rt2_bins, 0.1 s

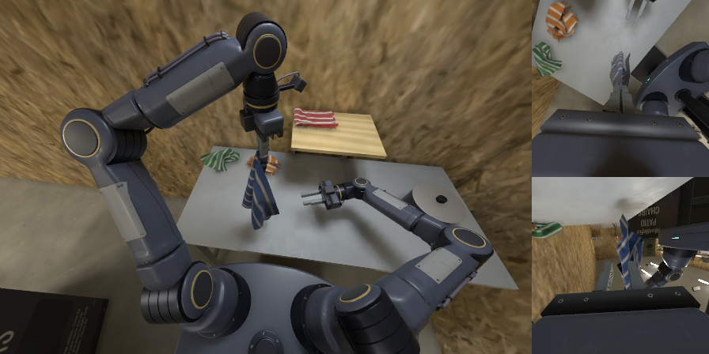R 441 -97 162, -25 95 -17, -97 -26 0, 27. L 378 64 476, 0 0 -100, -84 -54 0, 2. Base. Head 8 52. Camera 48 10 791, 61 9 -79, 14 -99 0

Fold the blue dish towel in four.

0 128 128 128 128 128 128 192 128 128 128 128 128 128 255 128 128 128 128 128
